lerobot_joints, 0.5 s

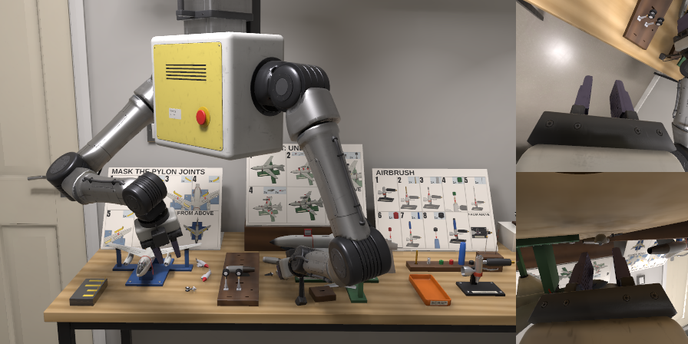R joints -5 33 -60 103 -150 11 -24, 245 -20 46, 37 79 -49, -92 39 -6, 33. L joints -50 15 -90 114 -74 -99 -39, -160 -8 205, 38 11 -92, 82 -50 28, 31. Torso joints 692. Base. Camera -791 -967 643, 68 70 -21, 72 -69 0
{"right_j1.pos": -4.6, "right_j2.pos": 32.9, "right_j3.pos": -60.0, "right_j4.pos": 102.7, "right_j5.pos": -149.8, "right_j6.pos": 11.4, "right_j7.pos": -23.7, "right_grip.pos": 35, "left_j1.pos": -49.8, "left_j2.pos": 14.7, "left_j3.pos": -89.9, "left_j4.pos": 113.9, "left_j5.pos": -73.5, "left_j6.pos": -98.8, "left_j7.pos": -39.3, "left_grip.pos": 33, "t1.pos": 691.9, "forward.pos": 0.0, "left.pos": 0.0, "turn_left.pos": 0.0}

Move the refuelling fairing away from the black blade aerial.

{"right_j1.pos": -7.8, "right_j2.pos": 25.4, "right_j3.pos": -54.0, "right_j4.pos": 98.0, "right_j5.pos": -145.7, "right_j6.pos": 14.8, "right_j7.pos": -35.5, "right_grip.pos": 35, "left_j1.pos": -49.8, "left_j2.pos": 14.7, "left_j3.pos": -89.9, "left_j4.pos": 113.9, "left_j5.pos": -73.5, "left_j6.pos": -98.8, "left_j7.pos": -39.2, "left_grip.pos": 33, "t1.pos": 691.7, "forward.pos": 0.0, "left.pos": -0.1, "turn_left.pos": 0.0}
